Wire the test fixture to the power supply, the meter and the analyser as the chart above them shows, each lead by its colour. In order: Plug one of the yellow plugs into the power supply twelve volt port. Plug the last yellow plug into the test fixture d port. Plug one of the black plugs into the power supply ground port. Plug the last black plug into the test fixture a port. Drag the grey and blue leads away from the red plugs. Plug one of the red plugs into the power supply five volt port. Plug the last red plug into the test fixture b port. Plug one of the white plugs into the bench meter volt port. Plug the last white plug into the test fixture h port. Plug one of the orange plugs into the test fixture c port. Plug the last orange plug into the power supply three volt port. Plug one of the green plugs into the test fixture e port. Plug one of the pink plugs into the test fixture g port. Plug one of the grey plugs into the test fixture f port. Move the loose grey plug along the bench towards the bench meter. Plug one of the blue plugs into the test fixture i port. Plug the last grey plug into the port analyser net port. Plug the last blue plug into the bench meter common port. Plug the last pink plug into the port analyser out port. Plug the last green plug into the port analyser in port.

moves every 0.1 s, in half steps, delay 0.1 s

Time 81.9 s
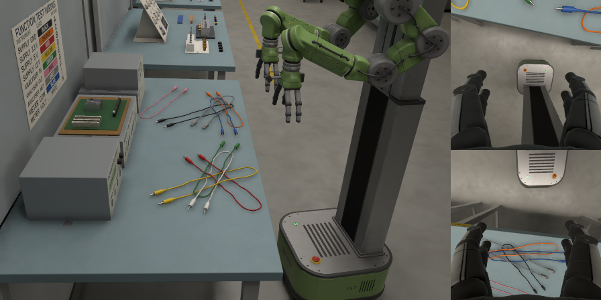C530 R550664680500600500521500402126t518426647i518574647m482574647r482426647e618622708 L562664613500600500478500598126t518574647i518426647m482426647r482574647e636623610

R502500501 L502500501
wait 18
R503494499 L503494499
R503484499e500486500 L503484499e500486500
R502478501e500478500 L502478501e500478500
R502482501e500480500 L500480500e500480500
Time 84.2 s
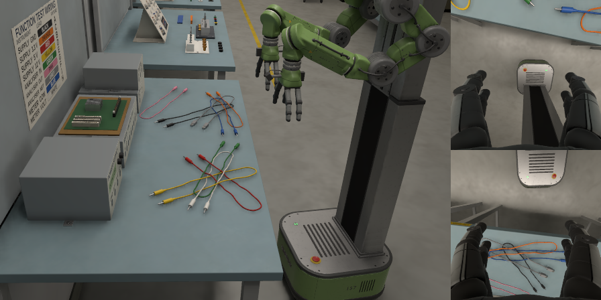C530 R550661680500600500521500402126t518426647i518574647m482574647r482426647e618619708 L562661613500600500478500598126t518574647i518426647m482426647r482574647e636620610

hold
hold
hold
L502500501
hold
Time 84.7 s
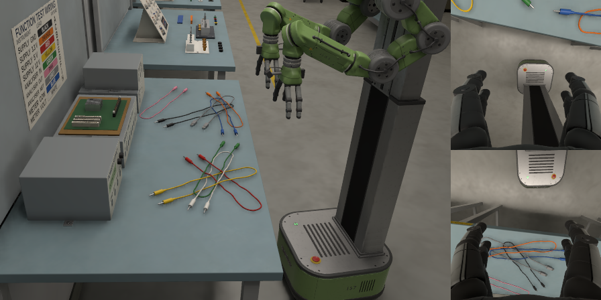C530 R550660680500600500521500402126t518426647i518574647m482574647r482426647e618618708 L562660613500600500478500598126t518574647i518426647m482426647r482574647e636619610

R493502505t500505500i500495500m500495500r500505500 L501500498500494500500t500495500i500505500m500505500r500495500
R474508513t500510500i500490500m500490500r500510500e480512491 L498502492500480500500t500489500i500511500m500511500r500489500e498500499
R452514532t500511500i500489500m500489500r500511500 L494504483500460500500t500488500i500512500m500512500r500488500
R431518560t500510500i500489500m500489500r500511500 L490508473500438500500t500490500i500511500m500511500r500489500
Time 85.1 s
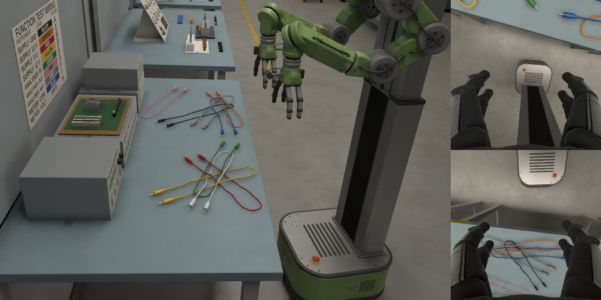C530 R546661682500600500521500402117t518434647i518566647m482566647r482434647e617619707 L561661612500600500469500595116t518566647i518434647m482434647r482566647e635619610

R424520585t500507500i500489500m500489500r500511500 L485508466500422500500t500493500i500511500m500511500r500489500
R429516604t500506500i500489500m500489500r500511500 L486510464500416500500t500495500i500511500m500511500r500489500e485510498
R440514618t500505500i500489500m500489500r500511500e473498503 L489510466500414500500t500495500i500511500m500511500r500489500e488506498
R450510624t500506499i500489499m500489499r500511499 L494512467497412501500t500494500i500511499m500511499r500489499e490508497
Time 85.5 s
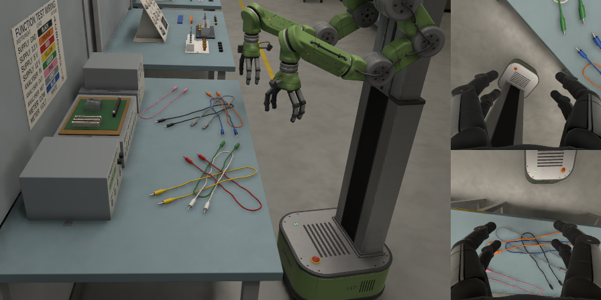C530 R529666704501600499521499402092t518444647i518551647m482551647r482449647e604620706 L558663604500600501419500558091t518556647i518449647m482449647r482551647e632622610

R462510626t500507499i500489495m500489495r500511495e473494510 L496510463497412501500t500493500i500511494m500511494r500489494e490508497
R481510630t500508500i500488490m500488490r500511490 L499510462500412500500t500492499i500512489m500512489r500488489
R503510631t500509499i500487485m500487485r500513485 L497510461500412500500t500491498i500513485m500513485r500487485
R525510630t500509495i500489488m500489488r500511488 L499512462500412500500t500491495i500511489m500511489r500489489e490512494
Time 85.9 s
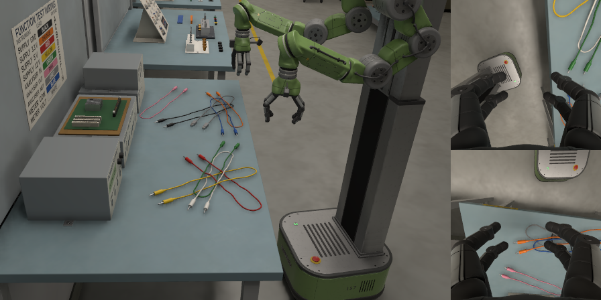C530 R525668730501600499521499402066t518454646i518535638m482535638r482464638e598619711 L557665596500600501400500498065t518546646i518465637m482465637r482535637e629625609

R540510627t500509492i500490493m500490493r500511493 L499510462498412499500t500491492i500511494m500511494r500489494e491508495
R551512624t500509489i500490498m500490498r500510498 L500510463498412499500t500491488i500510498m500510498r500490498
R560512620t500511489i500489500m500489500r500511500 L501510462499412502500t500489489i500511500m500511500r500489500
R568512615t500510492i500495500m500495500r500505500 L499510458499412502500t500490493i500505500m500505500r500495500e491510492
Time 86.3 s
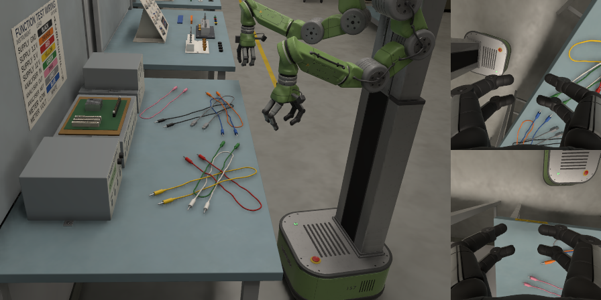C530 R533670753500600499521499402044t518465637i518525631m482525631r482475631e599619715 L556667589500600500416500446043t518535636i518476631m482476631r482524631e628626608

R576514605t500508496i500495500m500495500r500505500 L499512458500412500500t500492496i500505500m500504500r500495500
R583514601503498499500t500508499 L498512460498412499500t500492499i500502500m500502500r500498500
R579512584t500506500 L500512461498412499500t500494500
R563508564t500505500 L502510460500412500500t500495500e489512491
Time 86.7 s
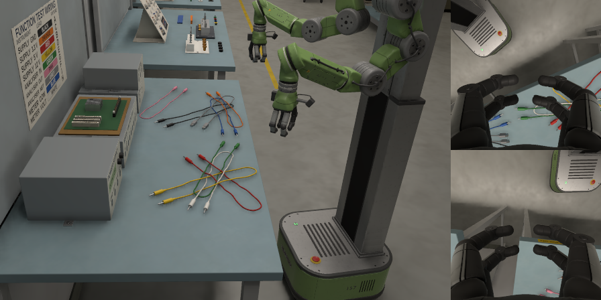C530 R550674777500600499522499402026t518477631i518518631m482518631r482482631e602618721 L556670580500600500472500404026t518523631i518482631m482481631r482519631e624630606

R540506539t500505500 L507510460500412500500t500495500e493508492
R520502518t500503498i500494497m500494497r500506497 L509510459500412500500t500497498i500506497m500506497r500494497
Rt500501500i500500499m500500499r500500499 L509510459497414501500t500499500i500501500m500501500r500499500
Rt500501500i500501500m500501500r500499500 L508510461499416502500t500499500i500499500m500499500r500501500
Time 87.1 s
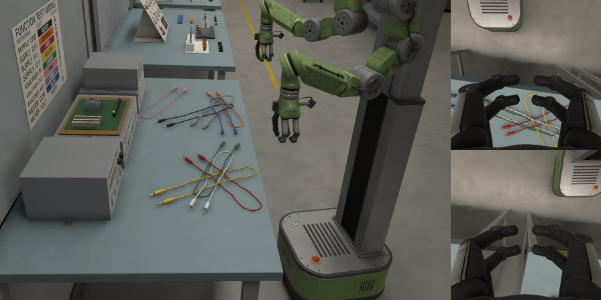C530 R555675782500600500522500403018t518481630i518515629m482515629r482485629e602619722 L557673571500600500534500406018t518519630i518485629m482485629r482515629e623633604

L508510466500426500500
L506506473500444500500
L505504482498464499500
hold
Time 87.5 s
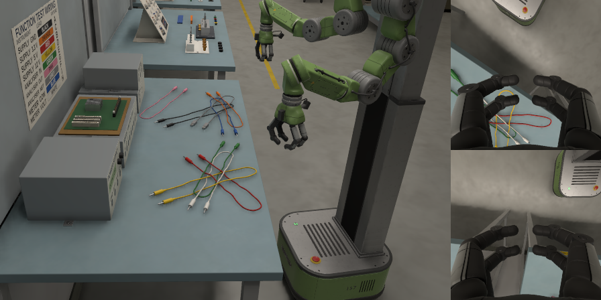C530 R555675782500600500522500403020t518482631i518518630m482518630r482482630e602619722 L557674566500600500569500427020t518518631i518482630m482482630r482518630e622635602

hold
hold
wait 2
R503498499 L503498499
hold
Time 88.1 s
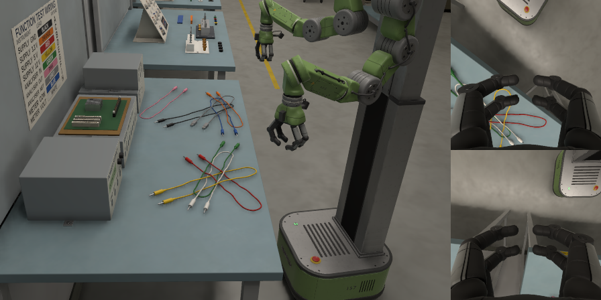C530 R555675782500600500522500403020t518482631i518518630m482518630r482482630e602619722 L558674566500600500571499430021t518518631i518482630m482482630r482518630e621635602

hold
R503498499
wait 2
B504502499
B511505497
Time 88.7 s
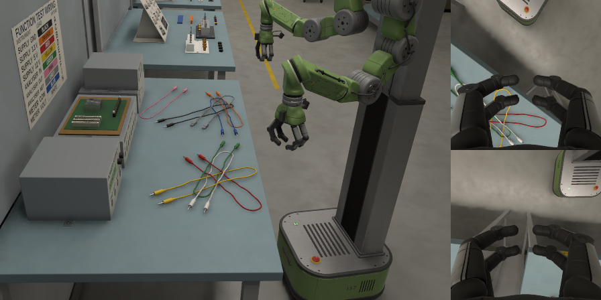C530 R555674782500600500522500402020t518482631i518518630m482518630r482482630e602619722 L558674566500600499571499430021t518518631i518482630m482482630r482518630e621635602

B521509494
B530513492
B539517489
B545521487
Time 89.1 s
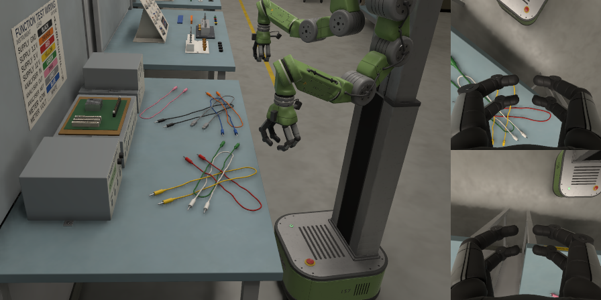C530 R548674777500600500520500402020t518482631i518518630m482518630r482482630e594619716 L546674561500600499569499428021t518518631i518482630m482482630r482518630e610635595

B551523486
B556525485
B559526484
B560526483
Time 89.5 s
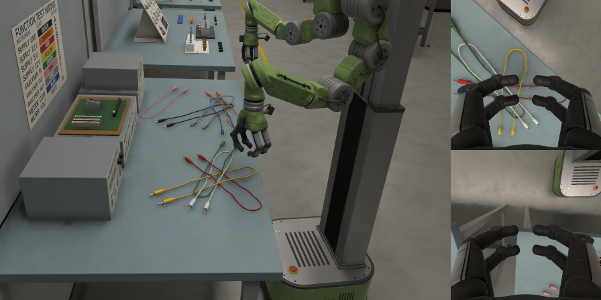C530 R532674766500600500516500401020t518482631i518518630m482518630r482482630e576619703 L521674550500600499566499425021t518518631i518482630m482482630r482518630e587635582

B561526483
B560526483
B558526484
B554524485
